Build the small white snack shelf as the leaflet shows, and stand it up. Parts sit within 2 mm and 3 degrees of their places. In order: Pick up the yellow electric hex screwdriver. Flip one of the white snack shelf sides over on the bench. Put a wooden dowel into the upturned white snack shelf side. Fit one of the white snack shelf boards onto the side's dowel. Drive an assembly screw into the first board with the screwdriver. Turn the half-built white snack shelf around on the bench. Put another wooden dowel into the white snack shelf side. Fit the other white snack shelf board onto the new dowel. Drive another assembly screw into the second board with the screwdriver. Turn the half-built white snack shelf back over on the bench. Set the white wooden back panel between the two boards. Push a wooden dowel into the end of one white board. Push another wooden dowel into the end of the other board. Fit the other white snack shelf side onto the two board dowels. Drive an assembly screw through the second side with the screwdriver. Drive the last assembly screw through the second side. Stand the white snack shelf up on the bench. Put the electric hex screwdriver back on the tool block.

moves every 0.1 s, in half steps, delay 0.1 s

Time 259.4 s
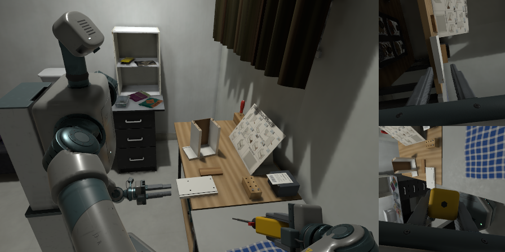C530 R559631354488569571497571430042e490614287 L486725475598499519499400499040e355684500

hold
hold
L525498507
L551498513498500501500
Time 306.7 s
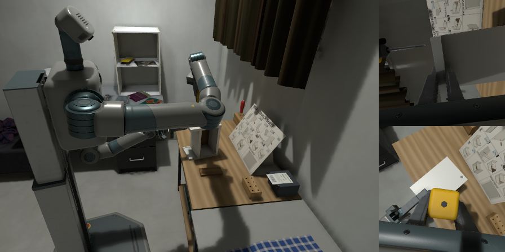C530 R523631551516593534588503452042e522599450 L512673563593500537500600500015e371698513

R525496375504518519500
R527500371502520520500
R524502371502520520500
R525502372503520522500 L497494500
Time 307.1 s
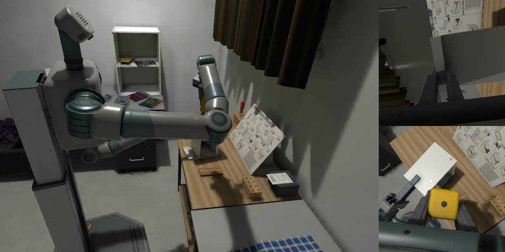C530 R528630526508593536580515442042e526603426 L512673563593500537500600500015e371697514

R525502372503520522500 L497478500e512508506
R525500372503520522500 L500458500499502498500e517510525
R524500371504520519500 L510444498498516501500
R524500371504520519500 L521440495498532501500
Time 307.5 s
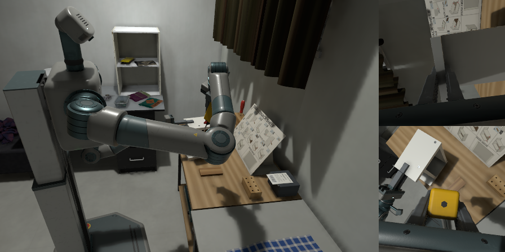C530 R533631507501593537570526434042e526607409 L512671563593505536495600498015e372699515

R523500373504520519500 L528442495501544502500
R523500376502520520500 L529448496502546503500
R525500375502520520500 L529450496503546508500
R525500372502520520500 L529452496502544510500
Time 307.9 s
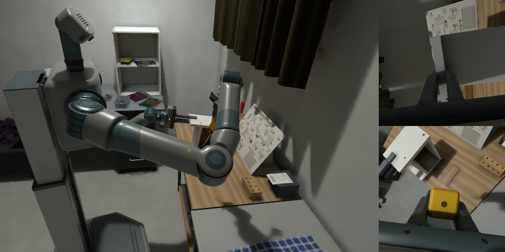C530 R538631484495592540558536427042e521609387 L517664561599514509486599497015e375697551

R525498372505520521500 L528452498505542514500
R525498372505520521500 L528452498506542515500
R525498372504520519500 L526454499507540517500
R523498373504520519500 L527456500507540520500
